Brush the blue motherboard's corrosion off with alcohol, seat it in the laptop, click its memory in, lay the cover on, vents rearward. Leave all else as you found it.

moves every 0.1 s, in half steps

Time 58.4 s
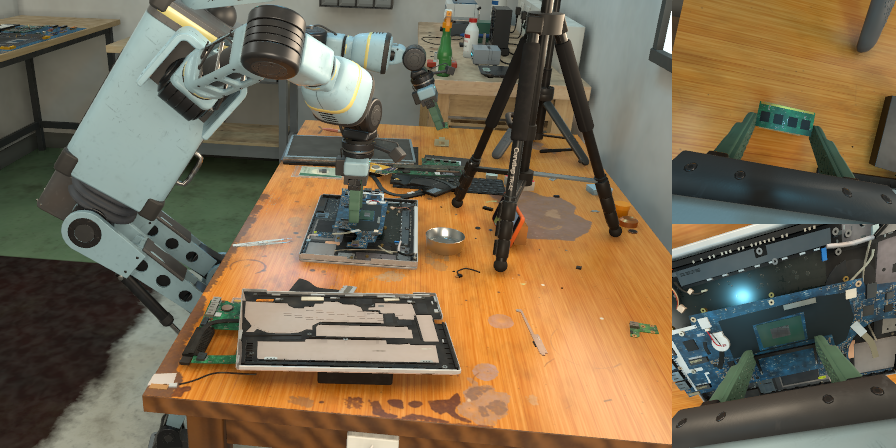C523 R519642587501600500487500401076e479545535 L589637754541591493484500401068e489580761

R504524499
R500518500
R500512500
hold
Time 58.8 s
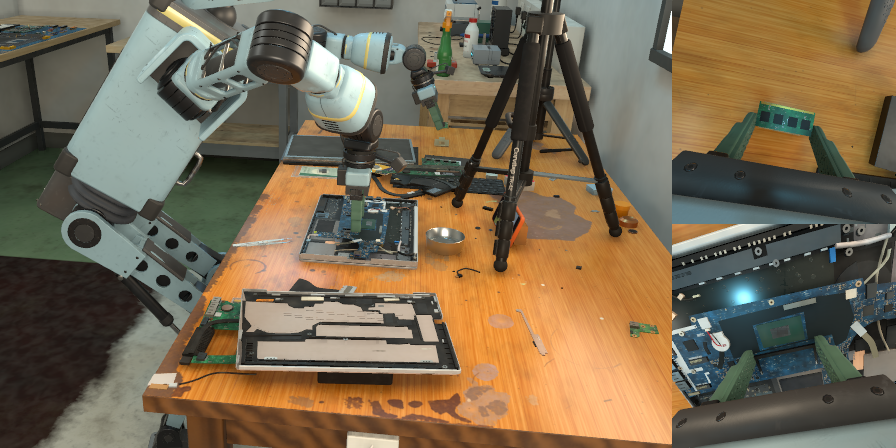C523 R520646587501600500487500401076e482547536 L589637754541591493484500401068e489580761

hold
hold
R500500500
R500502500
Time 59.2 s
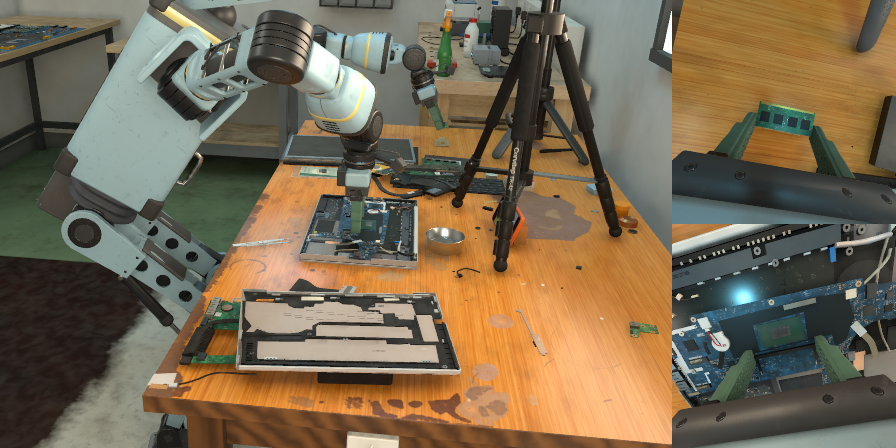C523 R520646587501600500487500401076e482547536 L589637754541591493484500401068e489580761

hold
R500502500
hold
hold
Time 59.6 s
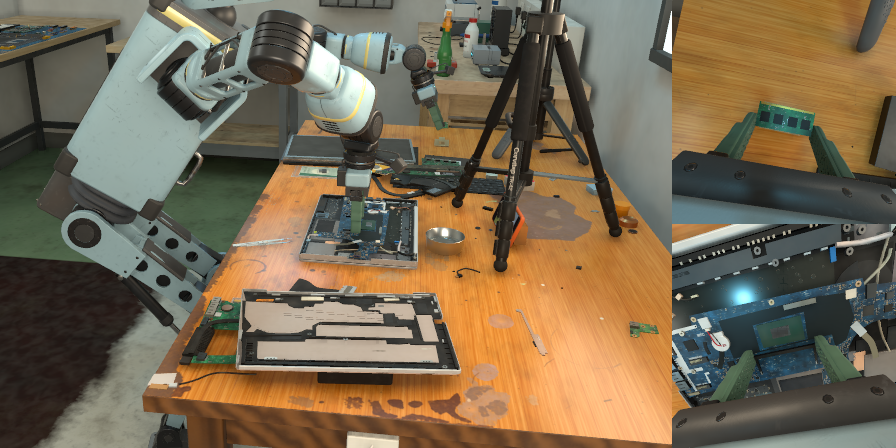C523 R520646587501600500487500401076e482547536 L589637754541591493484500401068e489580761

R500500500
hold
hold
hold
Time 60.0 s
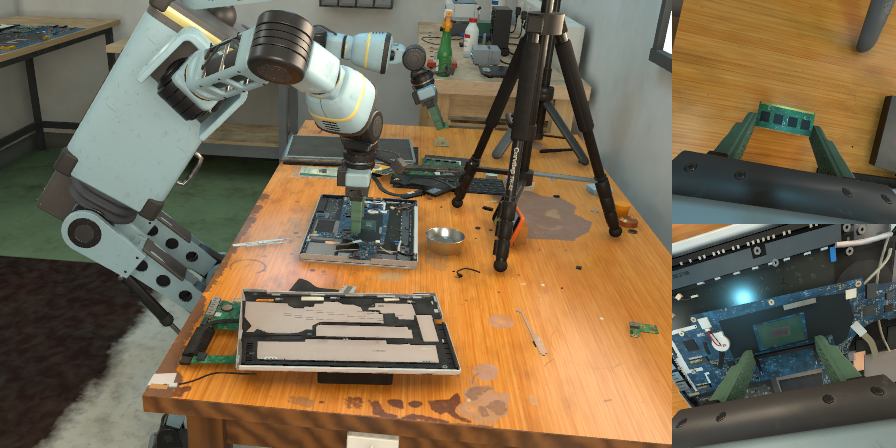C523 R520646587501600500487500401076e482547536 L589637754541591493484500401068e489580761

R500500500500500500510
R500500500500500500503
R500498500
R501494502
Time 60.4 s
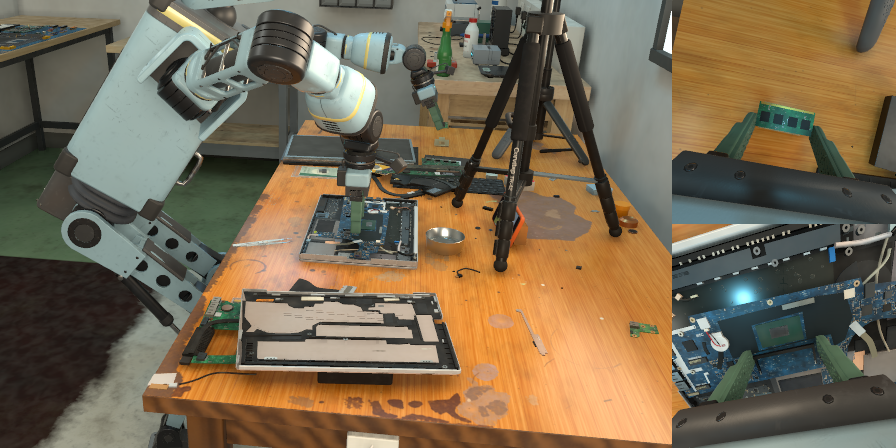C523 R520646587501600500487500401079e482547536 L589637754541591493484500401068e489580761

R500482500
R500462500
R500444500
R500436500
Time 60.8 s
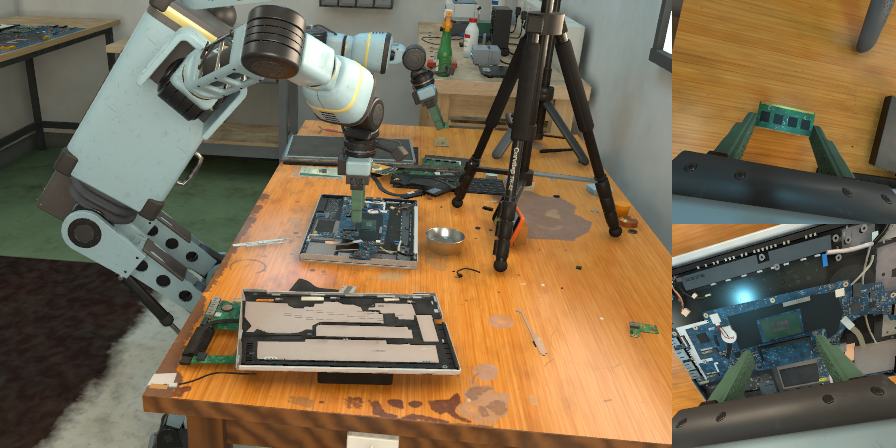C523 R520638587501600500487500401079e478544534 L589637753541591493484500401068e489580761

R500442500
R500458500
R500476500
hold
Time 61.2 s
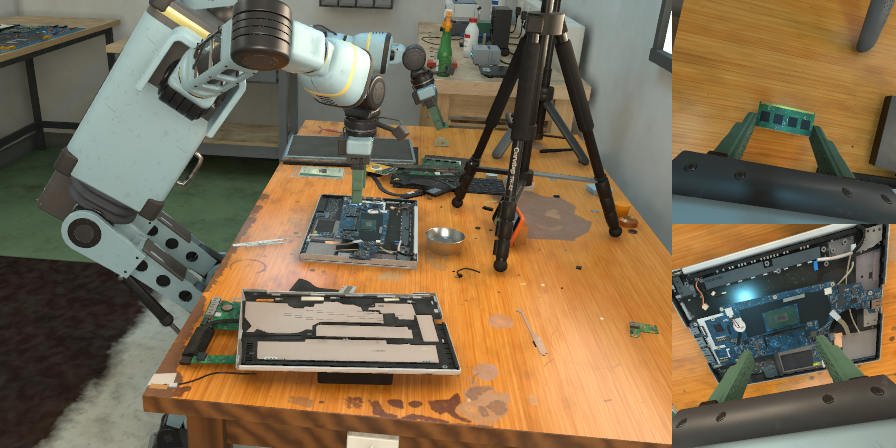C523 R520629587501600500487500401079e474541533 L589637754541591493484500401068e489580761

R500498500
hold
hold
L460498497499496508500
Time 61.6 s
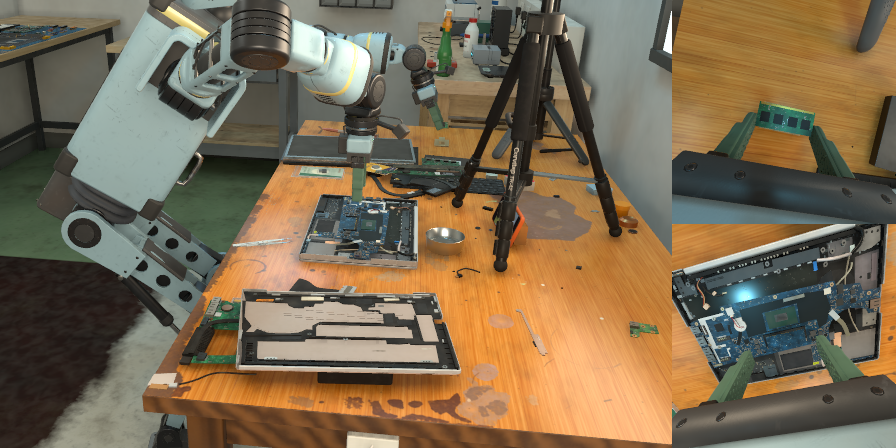C523 R520628587501600500487500401079e474541533 L589637754541591493484500401068e489580761

L421496493498490514500
L392494494499486518500
L377494490499486523500e440472571
L366496489499484526500e435468564
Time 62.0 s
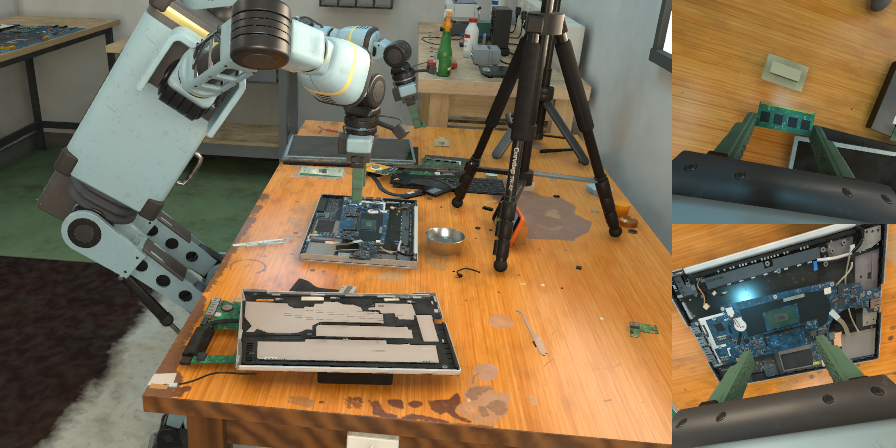C523 R520628587501600500487500401079e474542533 L567636752530595496493498400068e477575777

L359496486497482527500e439474556
L359494486499482526500e438480550
L356496488501482529500e438488545
L376490489502484523500
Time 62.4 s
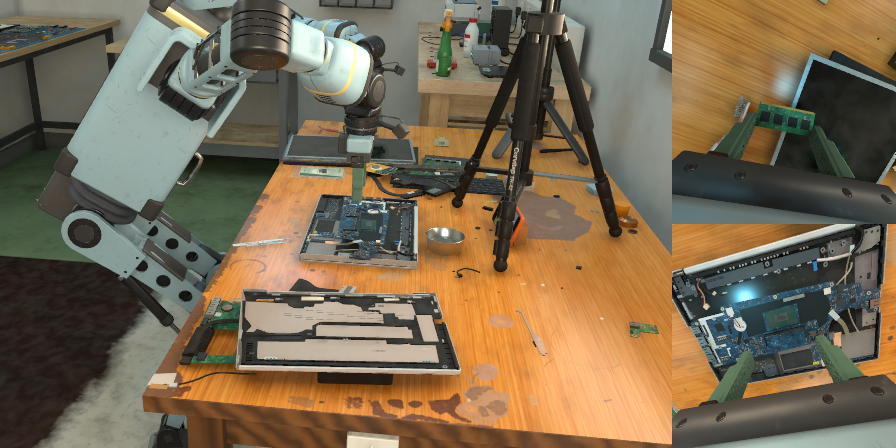C523 R520628587501600500487500401079e474541533 L537635750513599499507498400068e463570789

L400498491501488519500
L438498496501492514500
L473498497
hold
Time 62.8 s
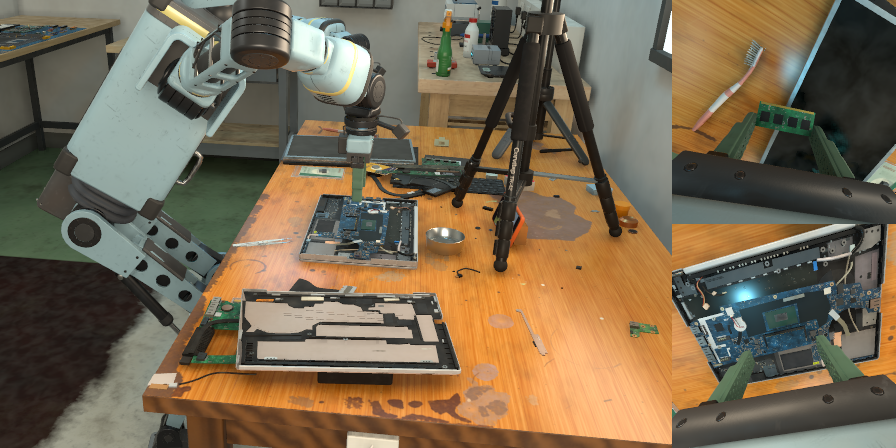C523 R520628587501600500487500401079e474541533 L523634748503600500513500401068e458570792

hold
hold
B500499500
B499497499
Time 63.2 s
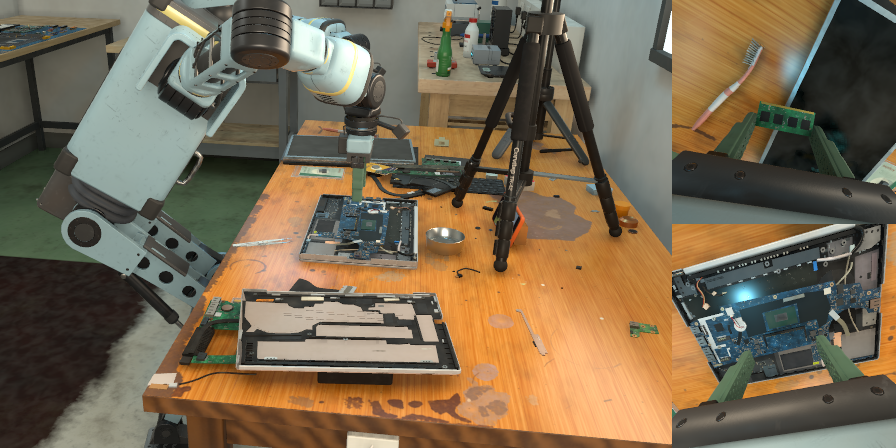C523 R520628587501600500487500401079e474541533 L523634748503600500513500401068e458570792

B499494498
B498492498
B497489497
L500500500 B497487496
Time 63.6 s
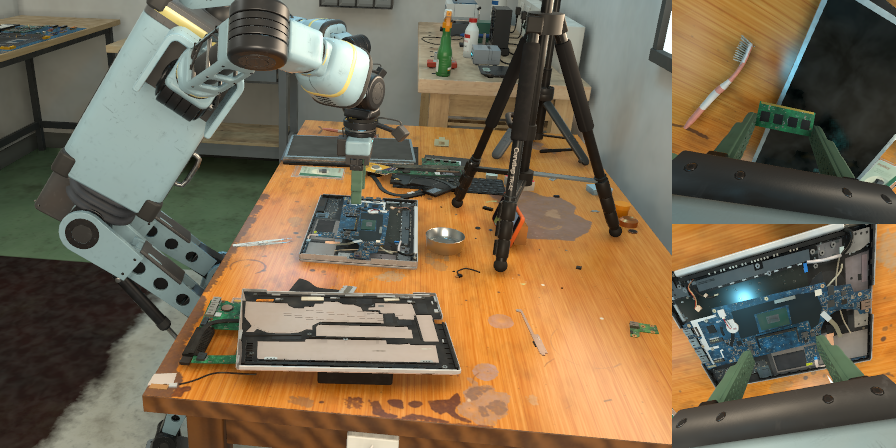C523 R519628582501600500486500401079e473541529 L523634744503600500513500401068e458570788

B496484496
B495481495
B495479494
B495477494
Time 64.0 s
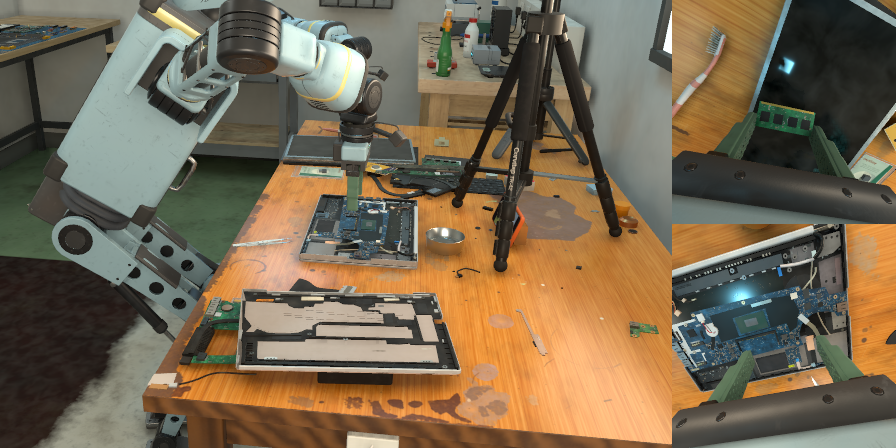C523 R517628572501600500485500401079e470541520 L523634734503600500511500401068e459570779

B494475493
B493473492
B493471492
B492469492
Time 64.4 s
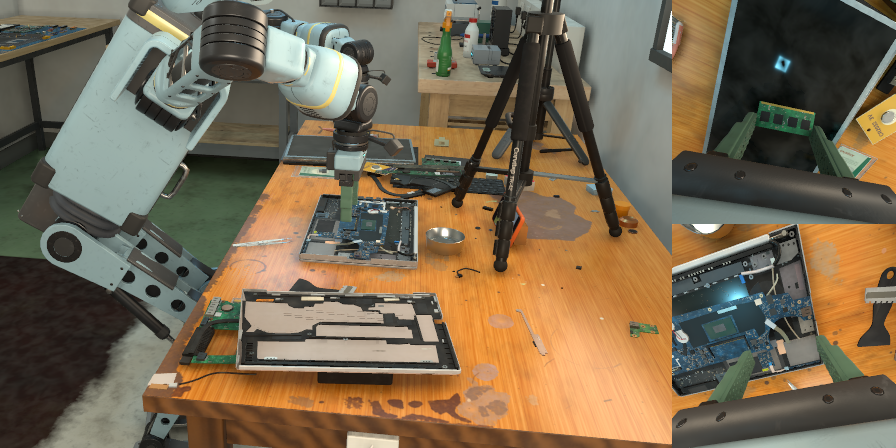C523 R513628558501600500483500402079e465541507 L523634720503600500509500400068e461570766

B492467491
B492466491
B491465490
B491464490
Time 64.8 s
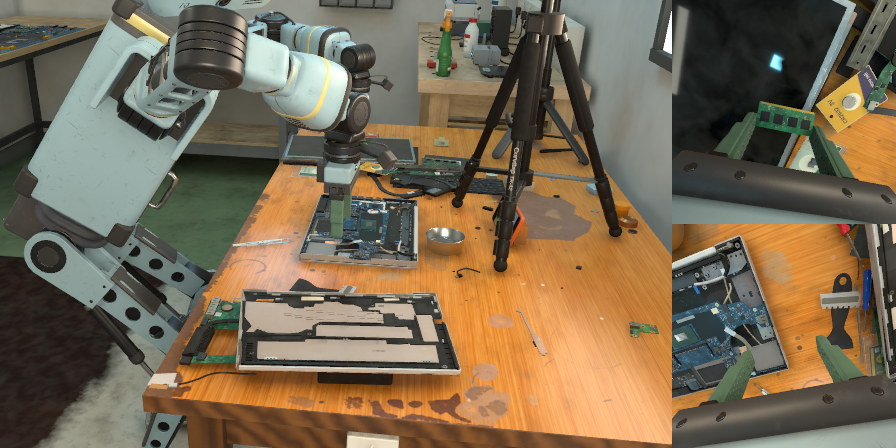C523 R509628540501600500480500402079e459541490 L523635701503600500506500400068e462570749

B491463490
B490461490
B490460489
B490461489
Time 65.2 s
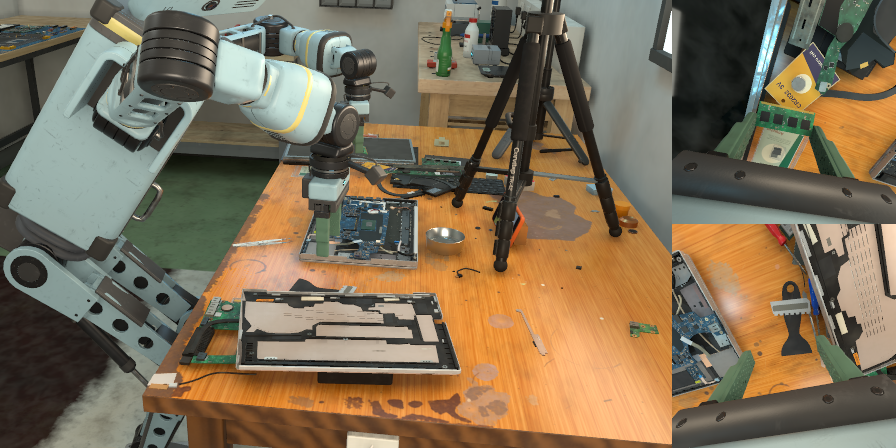C523 R503628519501600500477500403079e452541471 L522634680503600500503500400068e463570730

B490461489
B490460489
B490460489
B490460489
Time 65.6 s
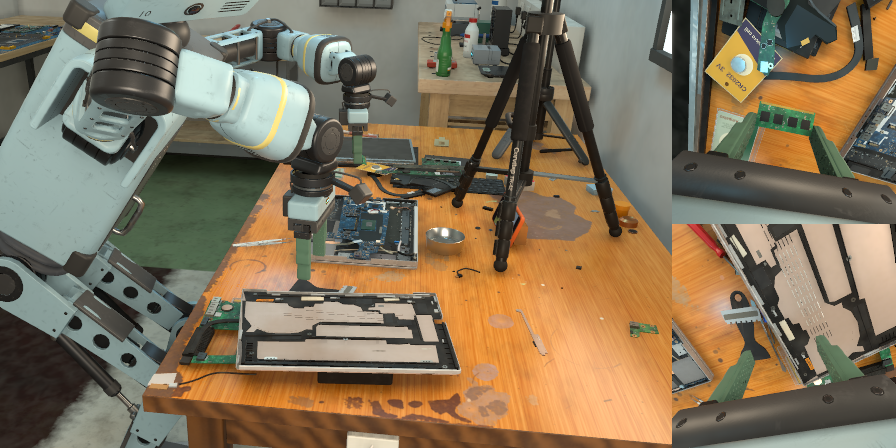C523 R496628498501600500473500404079e443541452 L521634658503600500500500400068e463570711

B490461489
B491462489
B491462490
B491463490
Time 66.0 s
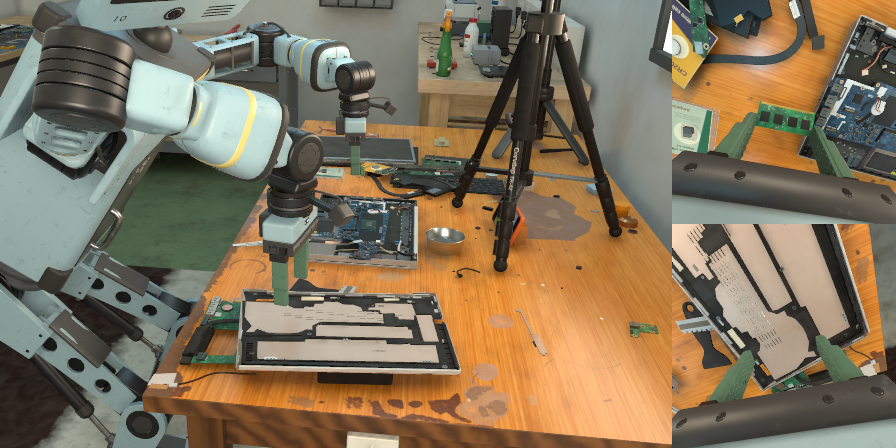C523 R488628478501600500470500405079e434541433 L519634637503600500496500400068e462570691

B491464490
B491466491
B492468491
B492469491
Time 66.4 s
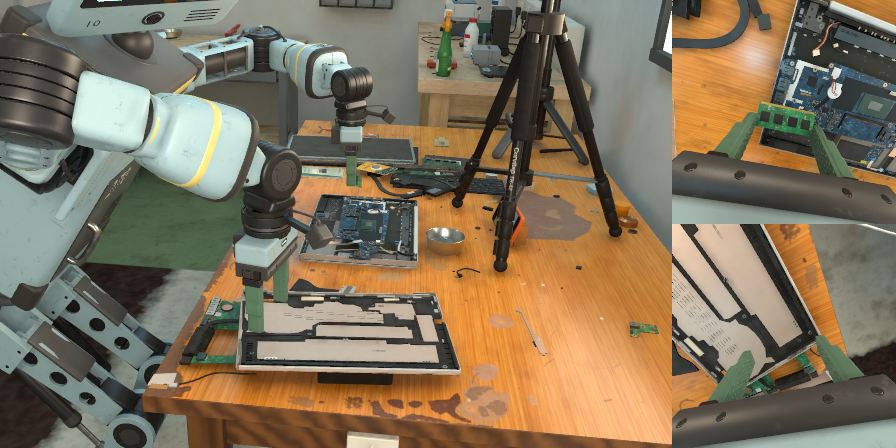C523 R481628461501600500468500405079e426541417 L516634619503600500493500400068e461570674

B493470492
B493472493
B494475493
B494477493
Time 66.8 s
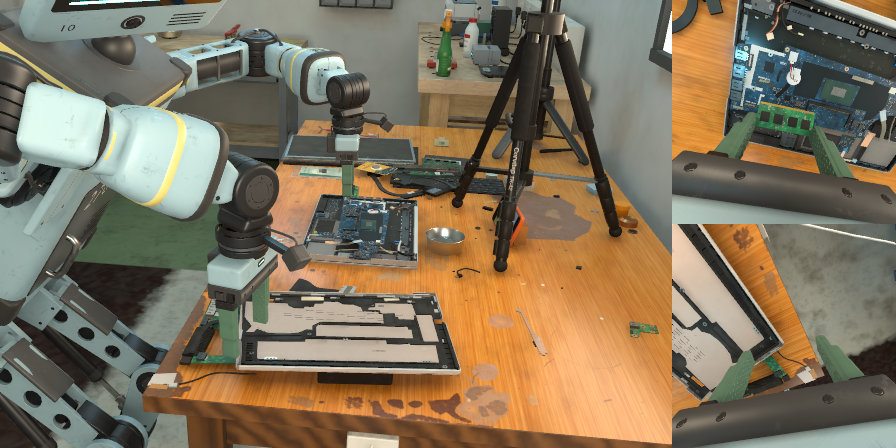C523 R475628446501600500465500406079e418541404 L513634603503600500491500400068e460570660

B495479494
B495481495
B496483496
B497485496
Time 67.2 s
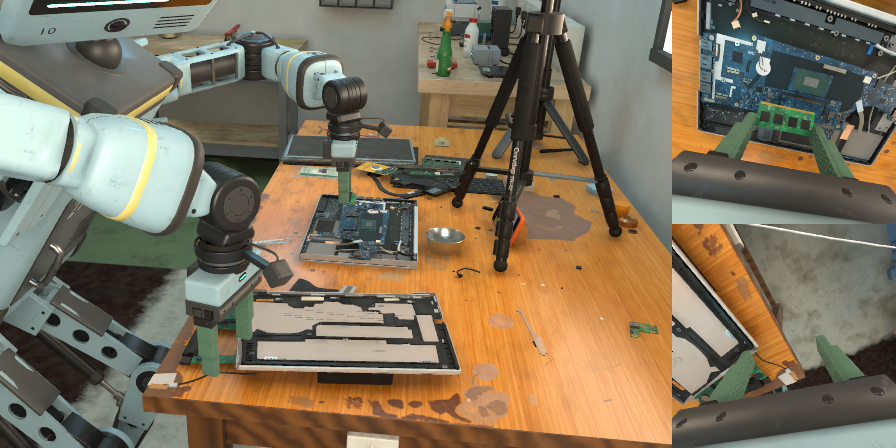C523 R470628436501600500464500407079e413541395 L511634593503600500489500401068e459570651

B497488497
B498491497
B499494498
B499496499
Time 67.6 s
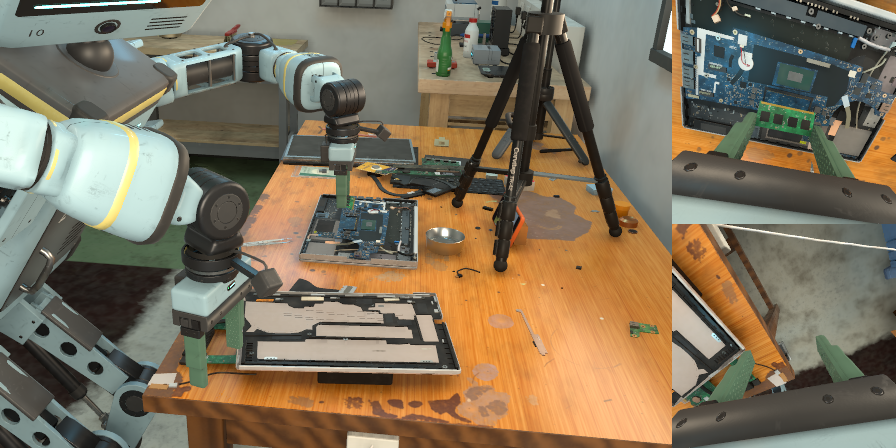C523 R468628431501600500463500407079e411541391 L511634588503600500489500401068e459570646

hold
hold
hold
hold
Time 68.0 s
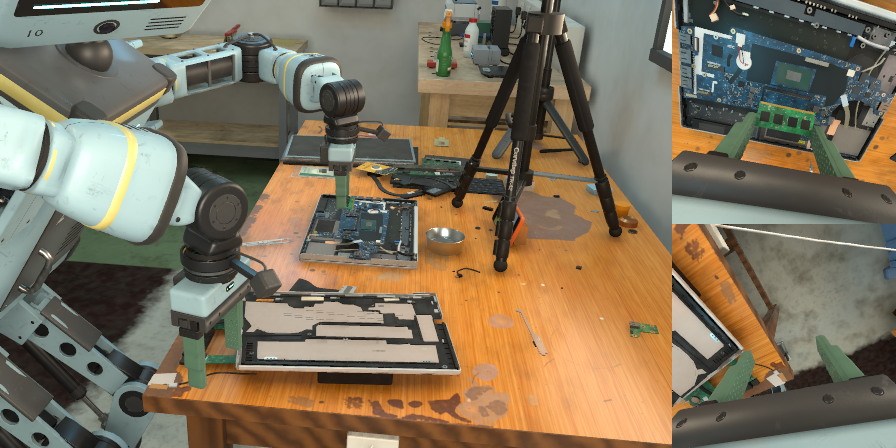C523 R468628431501600500463500407079e411541391 L510634587503600500489500401068e458570646

hold
L500512500
L502528499500500497500
L503538500
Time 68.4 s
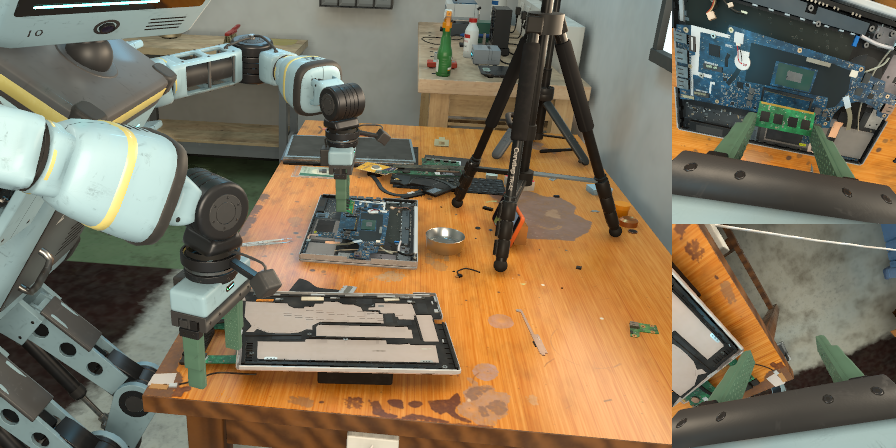C523 R468628431501600500463500407079e411541391 L510637587504600500489500401068e459572645

L504540499500502497500
L504532499
L503518500
L502506499
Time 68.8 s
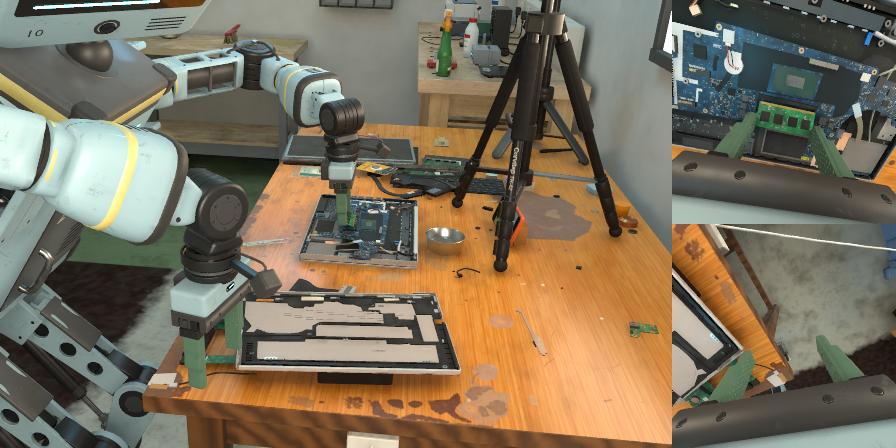C523 R468628431501600500463500407079e411541390 L511644587505600500488500401068e459574645

L500502500
hold
hold
L503500500
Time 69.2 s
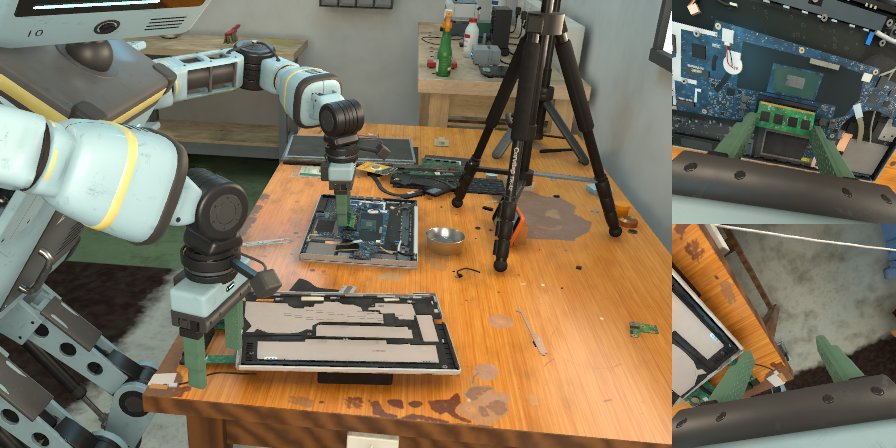C523 R468628431501600500463500407079e411541390 L511644587505600500488500401068e459574645

L503502500
L503504500
L503506500500498500500
hold
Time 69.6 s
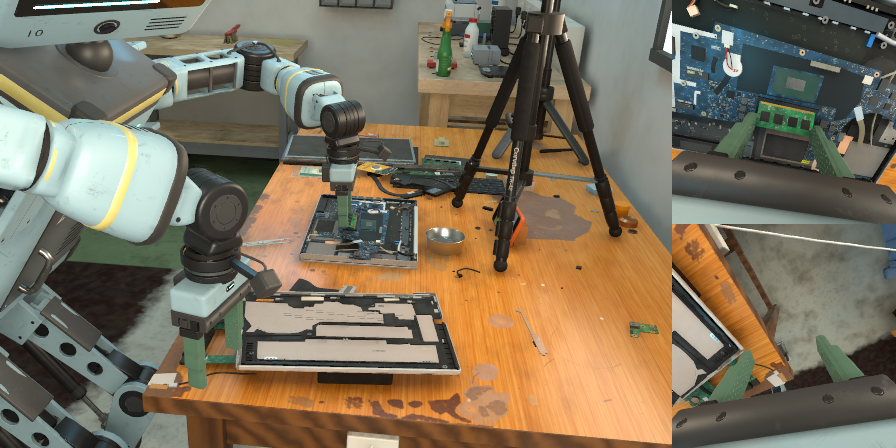C523 R468628431501600500463500407079e411541390 L512645587505600500488500401068e460575645

hold
hold
L500500500500500500510
L500500500500500500507
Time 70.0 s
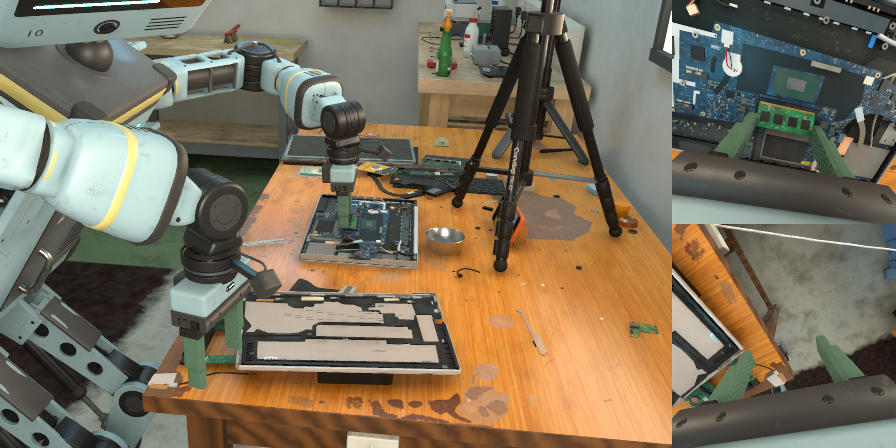C523 R468628431501600500463500407079e411541390 L512645587505600500489500401068e460575645

hold
hold
L500498500
L504496499501500504500
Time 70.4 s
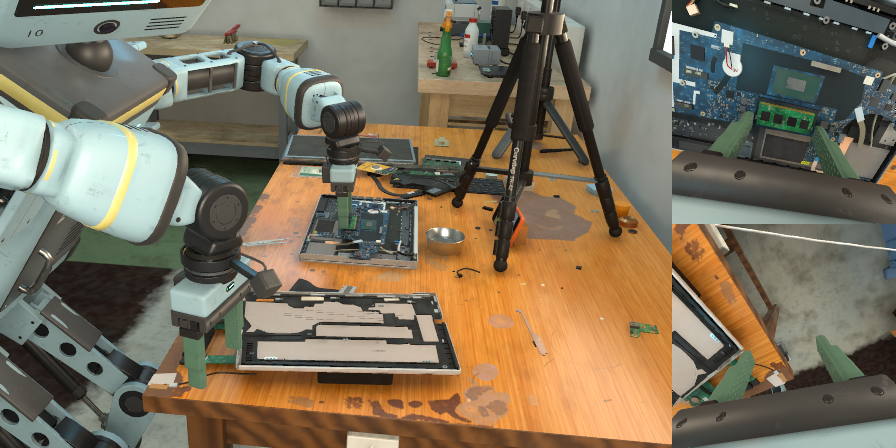C523 R468628431501600500463500407079e411541390 L512645587505600500489500401075e460575645

L506494498500500507500
L509494499499500508500
L507494500499502506500
hold
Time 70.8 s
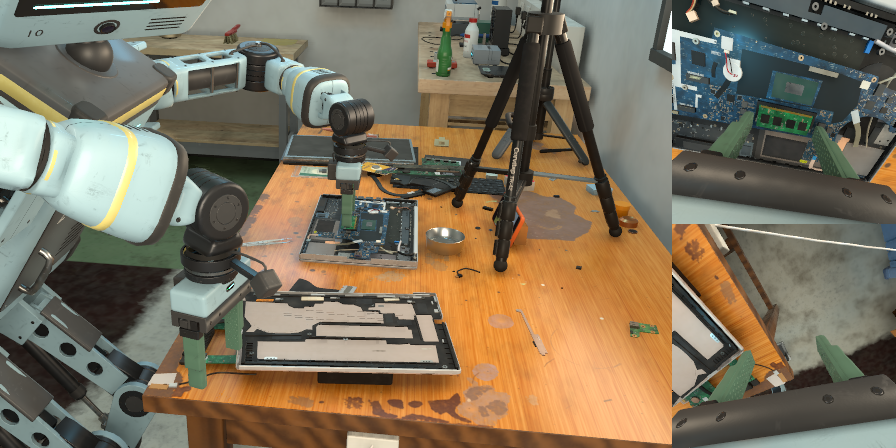C523 R468628431501600500463500407079e411541390 L513644587500600500488500401075e462575643

L502500499
hold
L500500500500500500460
L500500500500500500460
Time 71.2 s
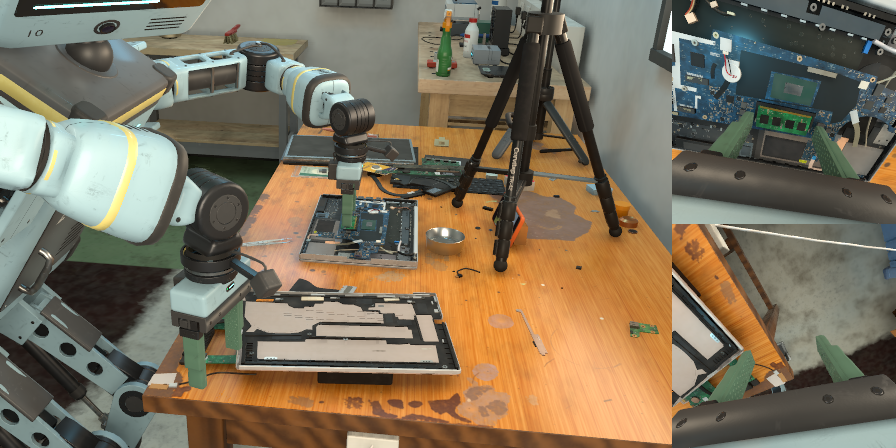C523 R468628431501600500463500407079e411541390 L514644587499600500488500401075e462575642

L500500500500500500460
L500500500500500500464
hold
hold
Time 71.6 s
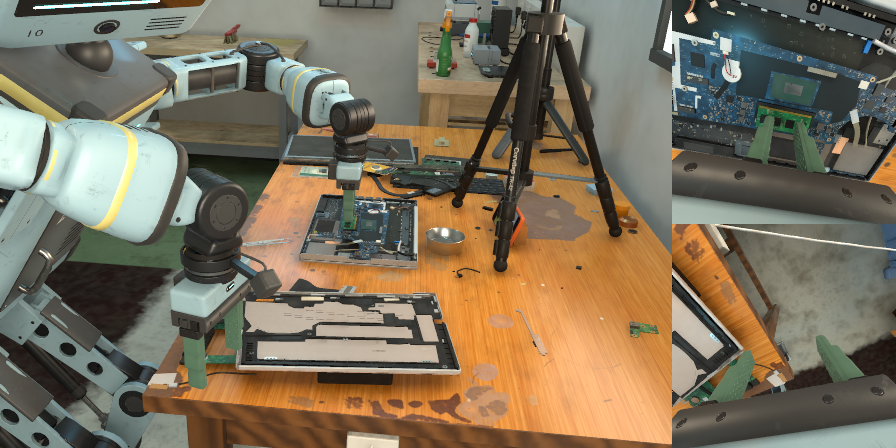C523 R468628431501600500463500407079e411541390 L514644587499600500488500401025e462575642

hold
hold
L500504500
L500508500
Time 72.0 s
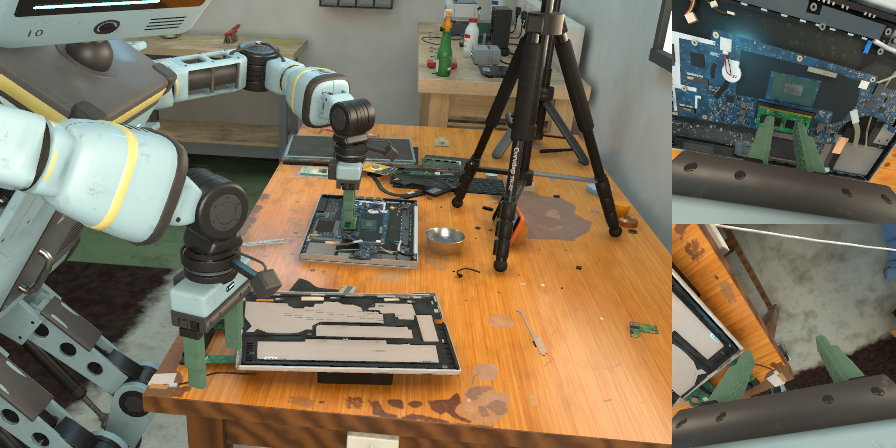C523 R468628431501600500463500407079e411541390 L514644587499600500488500401025e462575642

L500512500
L500514500
L500514500
L500512500
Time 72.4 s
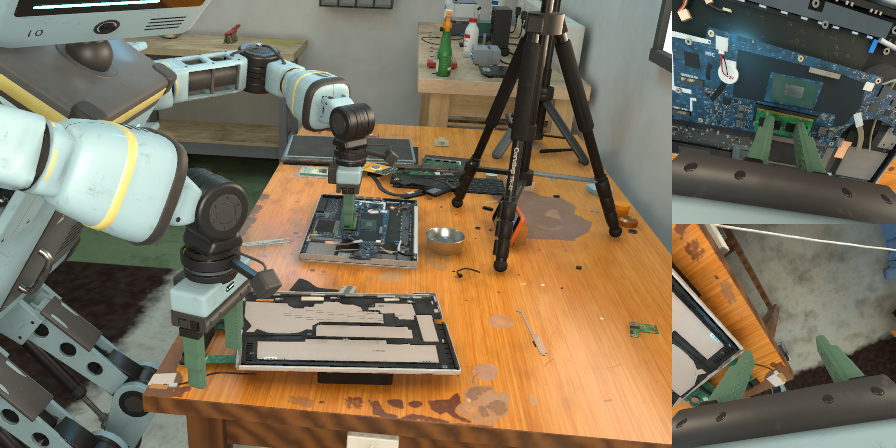C523 R468628431501600500463500407079e411541390 L514646587500600500488500401025e462576642

L498516501501500502500
L498518501e502498499
L498520501
hold
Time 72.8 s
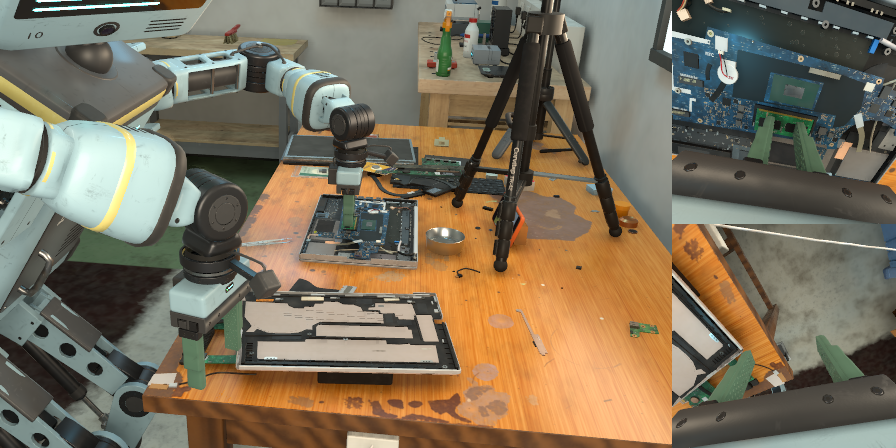C523 R468628431501600500463500407079e410542390 L514646587500600500488500401025e462575642

hold
hold
L498512501
L498500501
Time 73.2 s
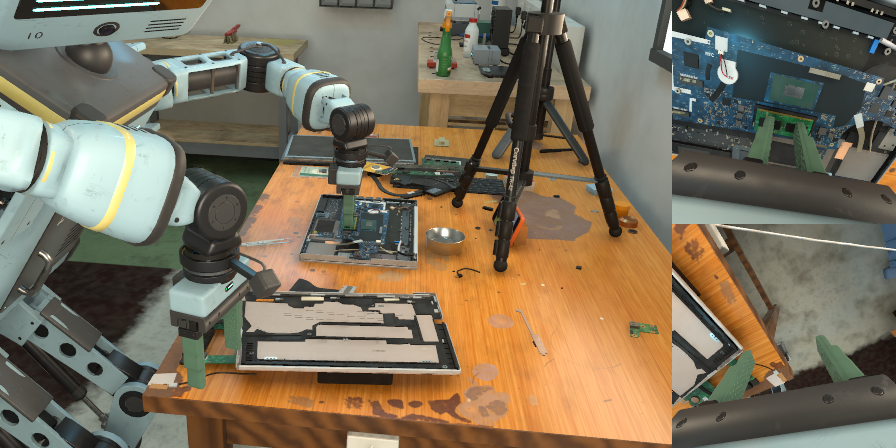C523 R468628431501600500463500407079e410542390 L514646587499600500488500401025e462575642

L498480501
L500456500500500500540
L500442500500500500540
L500442500500500500540
